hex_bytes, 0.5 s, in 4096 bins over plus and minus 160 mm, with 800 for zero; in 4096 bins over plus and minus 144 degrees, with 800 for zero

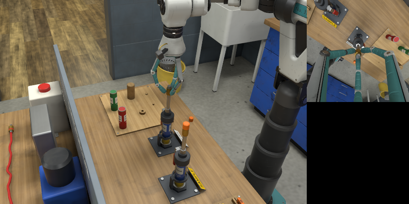R 68 549 808, 1 100 0, -50 1 86, 18, tips 0 -15 199, 14 8 199, -13 9 199. Base. Camera 804, 1 60 80, 100 -2 0

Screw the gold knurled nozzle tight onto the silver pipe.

7F98007F87FE8046ACD8F8007D980080E8098007E1804801800800800
